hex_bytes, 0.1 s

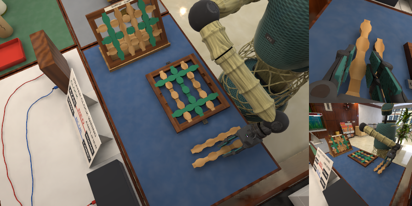R 238 967 197, -70 64 -31, -40 0 92, 33. Camera 1036, -7 91 40, 100 7 0

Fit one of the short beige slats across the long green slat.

82792D7C580C8037F4FF6
